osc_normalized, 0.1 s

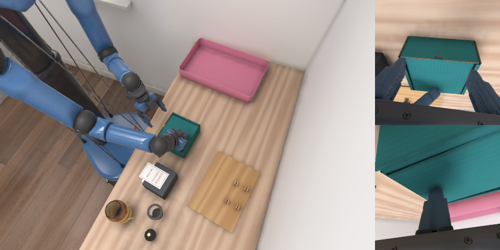R 624 -15 93, 15 63 -76, -96 28 5, 0. L 468 8 134, 41 -10 -91, 23 97 0, 94. Base. Camera 881 -420 1123, -23 40 -89, 91 40 -6

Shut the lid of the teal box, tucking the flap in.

[-0.003, -0.001, 0.000, 0.000, 0.000, 0.000, 1.00, 0.000, 0.000, 0.000, 0.000, 0.000, 0.000, -1.00, 0.000, 0.000, 0.000]
